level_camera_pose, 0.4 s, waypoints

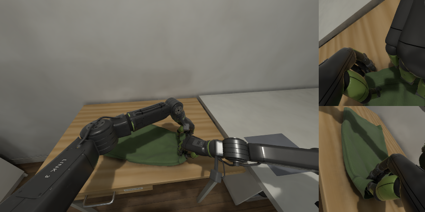R 114 493 266, -16 98 13, -78 -21 58, 0, tips 17 47 121, 19 60 126, 5 54 124, -13 51 122, -27 53 109. L 129 507 384, -18 98 -5, -94 -18 -28, 37, tips 15 -21 124, 21 -73 125, 4 -73 125, -12 -73 122, -27 -75 110. Base. Head -6 38. Camera 1325, 0 61 79, 100 0 0
R528623317484598513422479558000t500500500i500500500m500500500r500500500l500500500 L532627346482598495406482472037t500500500i500500500m500500500r500500500l500500500 B500500500 E500500

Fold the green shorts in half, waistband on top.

Rt502519490i500480492m500494497 L533625346484599496405484472048t500506500i500494500m500494500r500494500l500494500
